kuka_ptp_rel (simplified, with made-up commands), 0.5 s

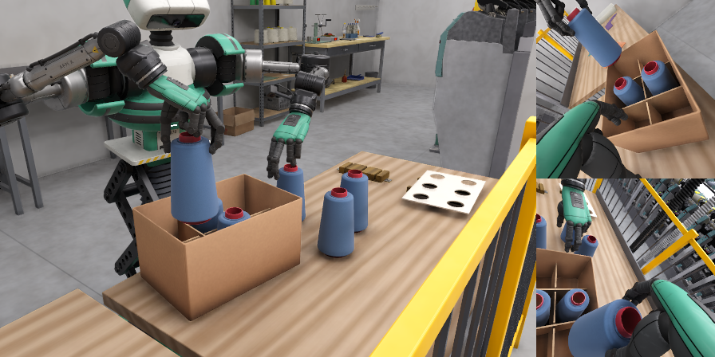R joints 90 64 -62 99 100 -77 -14, 513 -235 352, 0 0 -100, 65 76 0, 68, tips 15 4 125, 24 87 125, 6 87 125, -10 43 55, -22 42 51. L joints 92 51 -86 108 100 -56 -20, 465 67 221, 0 0 -100, -28 96 0, 89, tips 15 5 124, 24 -99 126, 6 -99 125, -10 -40 66, -21 -39 59. Torso joints 262. Base. Camera 1183 -674 597, -67 64 -37, 69 72 0

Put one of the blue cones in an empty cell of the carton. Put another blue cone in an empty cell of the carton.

R: PTP_REL {A1 -0.75, A2 1.67, A3 0.17, A4 3.06, A5 0.22, A6 0.47, A7 0.66}
R: GRIP(52.6)
L: PTP_REL {A1 -3.30, A2 10.61, A3 3.92, A4 -6.77, A5 6.04, A6 -3.33, A7 -12.42}
